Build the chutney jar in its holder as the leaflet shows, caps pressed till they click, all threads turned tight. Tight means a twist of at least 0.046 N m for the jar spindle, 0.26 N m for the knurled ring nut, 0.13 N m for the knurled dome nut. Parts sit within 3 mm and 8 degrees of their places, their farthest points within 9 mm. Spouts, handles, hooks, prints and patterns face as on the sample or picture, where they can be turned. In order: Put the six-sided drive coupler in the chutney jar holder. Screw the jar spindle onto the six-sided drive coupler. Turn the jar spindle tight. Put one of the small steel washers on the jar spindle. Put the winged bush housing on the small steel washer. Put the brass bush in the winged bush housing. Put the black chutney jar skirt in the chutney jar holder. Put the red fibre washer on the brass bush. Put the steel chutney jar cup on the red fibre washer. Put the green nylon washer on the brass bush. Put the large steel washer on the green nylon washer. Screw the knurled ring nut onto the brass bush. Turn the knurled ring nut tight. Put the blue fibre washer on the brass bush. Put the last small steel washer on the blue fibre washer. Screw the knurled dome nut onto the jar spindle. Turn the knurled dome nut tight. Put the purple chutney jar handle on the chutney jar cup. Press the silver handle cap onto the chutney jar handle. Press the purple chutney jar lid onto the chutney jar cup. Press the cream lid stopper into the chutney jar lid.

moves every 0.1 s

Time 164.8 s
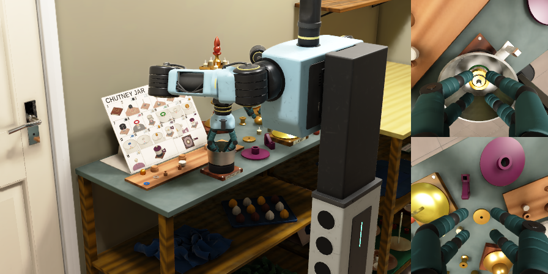C522 R549692798500600500410500457030t518477631i519523631m481523631r481477631e625642789 L515703733499600500599501516016t519516631i519484631m481484631r481516631e474625673

L502500500500419500500
L501500500501419500500
L500499501501419500500
L500499501501418500500
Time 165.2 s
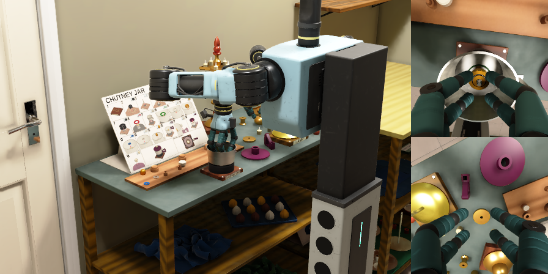C522 R549692798500600500410500457030t518477631i519523631m481523631r481477631e625642789 L516703734499600499550501587016t519516631i519484631m481484631r481516631e474628673

L500500501500418500500
L500500501500419500500
L500500500501419500500
L499499500501419500500e501507499
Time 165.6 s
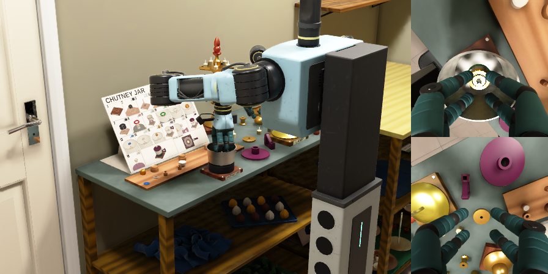C522 R549692798500600500410500457030t518477631i519523631m481523631r481477631e625642789 L516703735500600499464501593016t519516631i519484631m481484631r481516631e474631673

L499500499501419500500
L498499500501419500500
L498500500500419500500
L498500499500419500500
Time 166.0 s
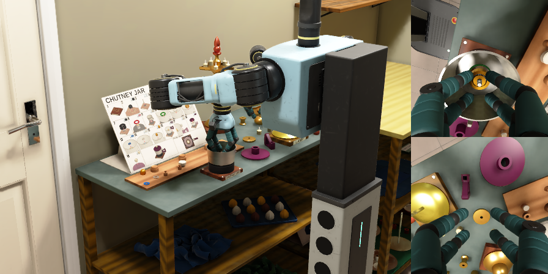C522 R549692798500600500410500457030t518477631i519523631m481523631r481477631e625642789 L515703735500600500405500531016t519516631i519484631m481484631r481516631e474634671

L498500499500421500500
L499500498500431500500
L499499498500445500500
L500499498500465500500
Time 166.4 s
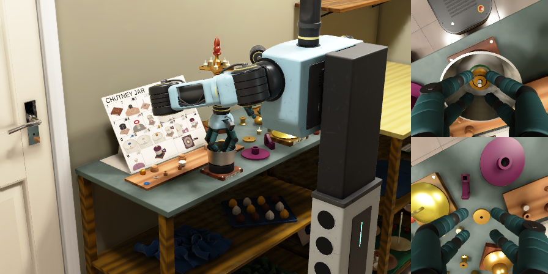C522 R549692798500600500410500457030t518477631i519523631m481523631r481477631e625642789 L515703735500600500411500455016t519516631i519484631m481484631r481516631e475637670

hold
hold
hold
hold
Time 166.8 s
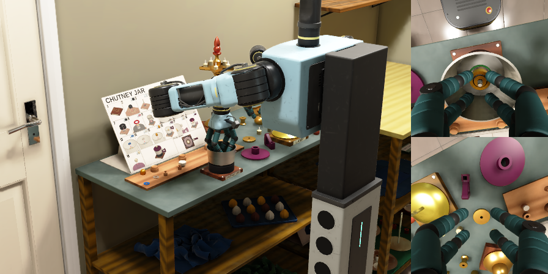C522 R549692798500600500410500457030t518477631i519523631m481523631r481477631e625642789 L515702735500600500419500441016t519516631i519484631m481484631r481516631e475638670

hold
L500502499
L499505499
L499507498
L499507498t500495500i500505500m500505500r500495500
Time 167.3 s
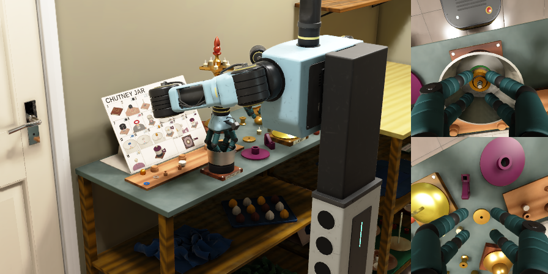C522 R549692798500600500410500457030t518477631i519523631m481523631r481477631e625642789 L515704735500600500419500441016t519516631i519484631m481484631r481516631e475638670

hold
Lt500495500i500505500m500505500r500495500
Lt500495500i500506500m500505500r500495500
Lt500494500m500505500r500495500
